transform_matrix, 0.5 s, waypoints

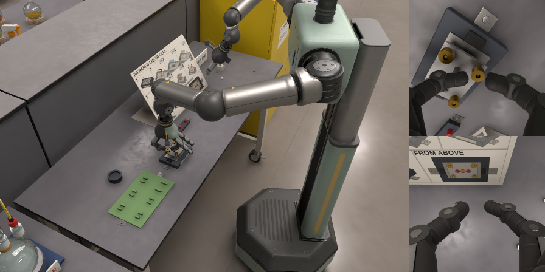R 452 -374 143, 42 -16 -89, -36 -93 0, 17, tips 0 -18 145, 23 103 129, 0 16 146, -23 102 130. L 597 115 54, 0 0 -100, 99 11 0, 17, tips 0 18 128, 23 -95 135, 0 -17 131, -23 -100 131. Base. Camera 368 1210 1146, 5 -74 -67, -100 -7 0
right matrix: 0.835 -0.357 0.419 0.452 -0.321 -0.934 -0.156 -0.374 0.447 -0.004 -0.895 0.143; gripper: 0.017; thumb: 0.000 -0.018 0.145; index: 0.023 0.103 0.129; middle: 0.000 0.016 0.146; ring: -0.023 0.102 0.130
left matrix: -0.113 0.994 -0.004 0.597 0.994 0.112 -0.003 0.115 -0.003 -0.005 -1.000 0.054; gripper: 0.017; thumb: 0.000 0.018 0.128; index: 0.023 -0.095 0.135; middle: 0.000 -0.017 0.131; ring: -0.023 -0.100 0.131
base: 0.000 0.000 0.000

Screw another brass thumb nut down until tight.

right matrix: 0.835 -0.357 0.418 0.452 -0.321 -0.934 -0.156 -0.374 0.447 -0.004 -0.895 0.142; thumb: 0.000 -0.019 0.145
left matrix: -0.949 0.314 -0.004 0.597 0.314 0.949 0.004 0.115 0.005 0.002 -1.000 0.054; thumb: 0.000 0.018 0.129; index: 0.023 -0.101 0.131; ring: -0.023 -0.103 0.129
